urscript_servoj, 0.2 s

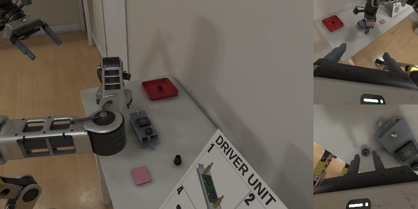R joints 93 45 -91 99 -87 92 20, 458 -194 840, 0 0 -100, 57 -82 0, 37. L joints 73 43 -33 125 -82 84 6, 370 65 1049, 27 -73 -63, -95 -31 -5, 110. Torso joints 275. Camera 35 -808 1450, 57 56 -59, 71 -70 2
servoj([1.6305, 0.7771, -1.5836, 1.7314, -1.5247, 1.5970, 0.3536]) # right
rq_move(170) # right
servoj([1.2737, 0.7505, -0.5801, 2.1827, -1.4365, 1.4591, 0.0999]) # left
rq_move(0) # left
set_torso([0.275])

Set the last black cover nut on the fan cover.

servoj([1.6296, 0.7780, -1.5830, 1.7329, -1.5256, 1.5956, 0.3500]) # right
